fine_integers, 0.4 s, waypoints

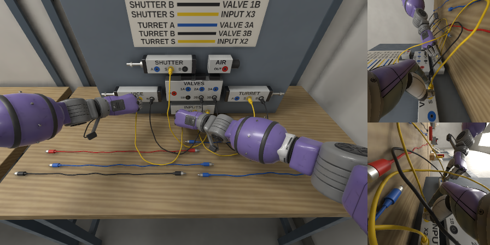R 672 6 52, 83 12 -55, -1 98 20, 2, tips 16 35 125, 16 58 126, 7 45 64, -10 42 57. L 671 181 121, 83 -11 -55, 0 98 -20, 2, tips 16 -35 124, 16 -58 126, 7 -45 64, -10 -42 58. Base. Head 0 45. Camera 164 0 527, 71 0 -70, 0 -100 0
67217,633,5190,1090,21549,2258,177,1562,3452,12458,1571,5795,12596,676,4464,6400,-1029,4239,5687,67077,18146,12078,-1186,21531,-2154,169,1565,-3482,12438,1588,-5823,12637,677,-4479,6374,-995,-4229,5758,0,0,0,-2,7797

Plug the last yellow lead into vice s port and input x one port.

67715,575,5096,797,21488,2408,0,1690,4290,12233,1631,5022,12386,664,4533,6385,-1031,4219,5681,67758,18139,12163,-1006,21552,-2249,6,1682,-4234,12219,1711,-4984,12393,595,-4485,6299,-998,-4226,5768,22,1,0,-4,7796
